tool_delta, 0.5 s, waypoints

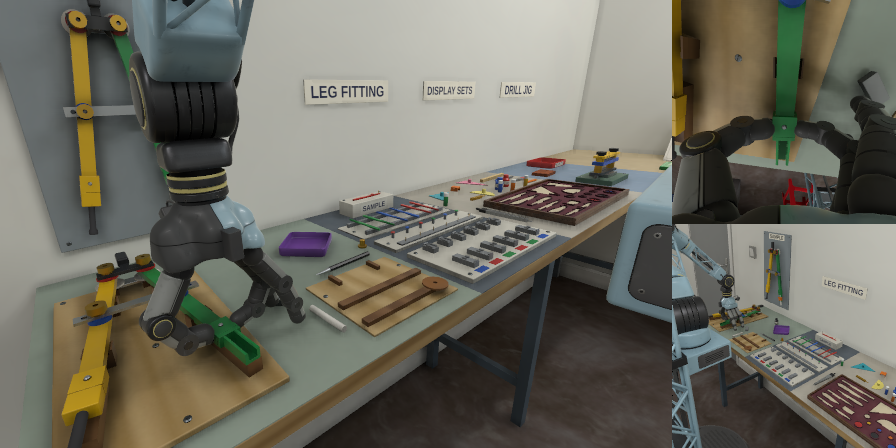R -152 266 366, -1 100 0, 69 0 72, 23, tips 0 -24 155, 30 95 176, 0 22 158, -30 95 176. Camera 297, -1 33 95, 100 4 0

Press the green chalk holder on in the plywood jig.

R499501513500499500485t500518492i500500500m500470484r500500500
